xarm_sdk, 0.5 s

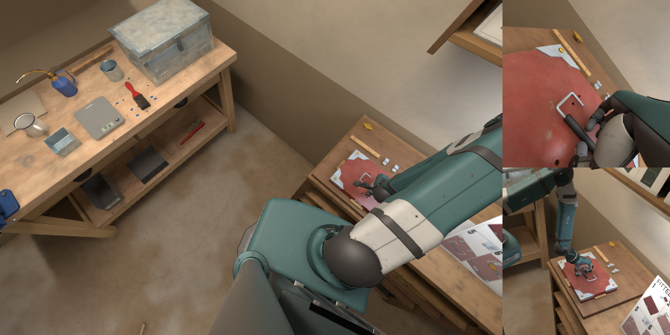R 417 -191 51, -6 -12 -99, 95 -32 -2, 11, tips 18 28 107, 18 63 108, 6 44 68. Camera -9 196 907, 33 15 -93, 41 -91 0
arm.set_servo_cartesian([417.3, -190.8, 51.0, -178.9, 7.9, 71.6])
arm.set_gripper_position(95)
arm.move_thumb(17.7, 27.6, 107.2)
arm.move_index(17.7, 63.2, 108.0)
arm.move_middle(6.5, 43.6, 67.9)

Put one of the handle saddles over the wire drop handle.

arm.set_servo_cartesian([450.6, -198.5, 68.9, -180.5, 3.6, 66.0])
arm.set_gripper_position(234)
arm.move_thumb(16.7, 18.1, 107.6)
arm.move_index(16.5, 75.8, 107.0)
arm.move_middle(6.5, 43.6, 73.5)
